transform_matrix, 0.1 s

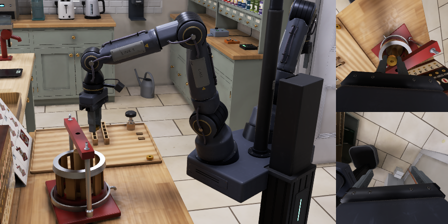R 182 -567 1166, 0 0 -100, 0 -100 0, 110. L 243 551 1140, 0 0 -100, -48 88 0, 27. Base. Camera -883 1291 1704, 68 -64 -36, -68 -73 3
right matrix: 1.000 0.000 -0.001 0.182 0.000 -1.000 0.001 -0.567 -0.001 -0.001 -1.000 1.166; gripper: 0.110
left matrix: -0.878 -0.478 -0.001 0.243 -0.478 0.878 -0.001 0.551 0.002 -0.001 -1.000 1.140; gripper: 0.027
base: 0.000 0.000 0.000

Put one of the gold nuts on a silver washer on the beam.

right matrix: 1.000 0.000 -0.002 0.182 0.000 -1.000 0.001 -0.567 -0.002 -0.001 -1.000 1.166
left matrix: -0.748 -0.664 -0.001 0.203 -0.664 0.748 -0.002 0.585 0.002 -0.001 -1.000 1.162; gripper: 0.000
